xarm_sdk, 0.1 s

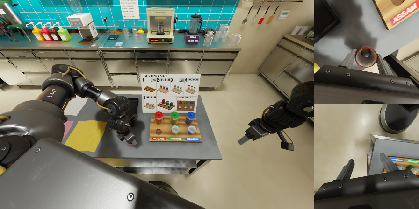R 484 -310 193, 0 0 -100, -63 77 0, 76. L 329 265 78, 10 -6 -99, -47 -88 1, 59. Base. Head 20 49. Camera 123 27 704, 62 23 -75, 34 -94 0
right.set_servo_cartesian([484.0, -309.6, 193.2, 180.0, 0.2, -140.6])
right.set_gripper_position(591)
left.set_servo_cartesian([329.5, 265.3, 77.7, 179.3, -6.5, -27.8])
left.set_gripper_position(455)
base.move(0.0, 0.0, 0.0)
head.move(20.0, 48.8)

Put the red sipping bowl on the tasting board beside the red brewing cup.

right.set_servo_cartesian([484.7, -310.0, 192.7, 179.9, 0.2, -140.6])
left.set_servo_cartesian([360.6, 232.9, 79.6, 179.3, -6.5, -25.8])
left.set_gripper_position(435)
